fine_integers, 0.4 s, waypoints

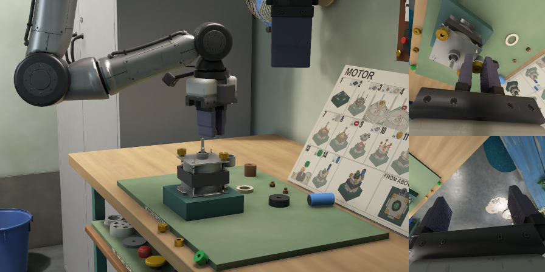R 419 -300 361, 0 0 -100, 0 -100 0, 94. L 285 237 163, 0 0 -100, 61 79 0, 17. Base. Camera 400 -1014 418, -10 97 -21, 99 10 0
41918,-30002,36071,-31416,9,-7,9400,28482,23697,16257,10101,29745,-52,1663,0,0,0

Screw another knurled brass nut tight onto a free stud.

41948,-29997,36072,-31415,8,-10,9400,28285,23935,14471,9216,30016,-7,849,-1,-2,0
